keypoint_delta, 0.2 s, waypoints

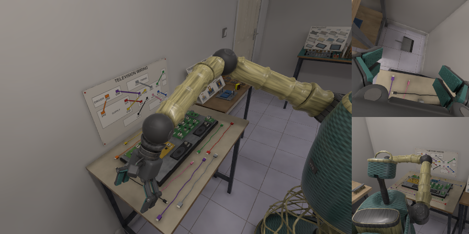R -164 496 324, -41 86 -29, -75 -14 65, 112. Base. Camera 718, -4 55 83, 100 7 0

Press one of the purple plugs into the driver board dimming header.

R497512511529505511523520507 B500500500
